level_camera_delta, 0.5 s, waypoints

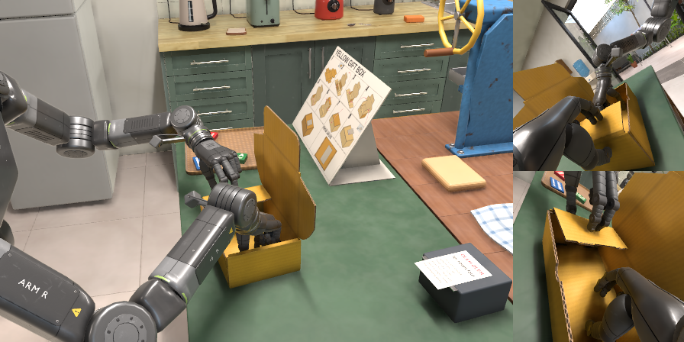R -25 671 831, 0 100 1, 45 -1 90, 48, tips 14 13 123, 24 77 125, 6 76 125, -10 42 60, -21 40 55. L -93 600 961, 30 85 -43, -49 52 70, 48, tips 15 -15 124, 24 -79 125, 6 -79 125, -9 -41 65, -21 -39 60. Base. Camera 688, -1 49 87, 100 3 0

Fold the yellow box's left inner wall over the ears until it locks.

R498515497500500500485t502506500i500499500m500501501r500500500l501500500 L504517495525513516499t500500500i500500500m500501500l500500500 B500500500
